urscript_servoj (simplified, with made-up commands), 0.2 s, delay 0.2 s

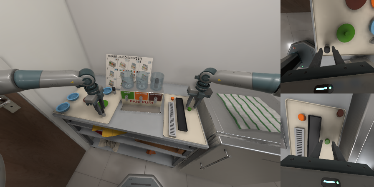R joints 98 54 -111 101 -88 75 -124, 599 -355 50, 0 0 -100, -16 -99 0, 41. L joints 98 53 -107 119 -90 79 -29, 524 278 71, 0 0 -100, 100 -6 0, 41. Torso joints 629. Base. Head 2 42. Camera 139 3 581, 74 3 -67, 4 -100 0
right: servoj([1.7171, 0.9397, -1.9301, 1.7672, -1.5348, 1.3175, -2.1684])
right: rq_move(174)
left: servoj([1.7185, 0.9299, -1.8630, 2.0727, -1.5786, 1.3717, -0.4983])
left: rq_move(174)
set_torso([0.629])
set_base([0.000, 0.000, 0.0000])
set_head([0.0359, 0.7341])

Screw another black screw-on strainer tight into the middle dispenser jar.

left: servoj([1.7043, 0.9304, -1.8668, 2.0721, -1.5957, 1.3607, -0.4962])
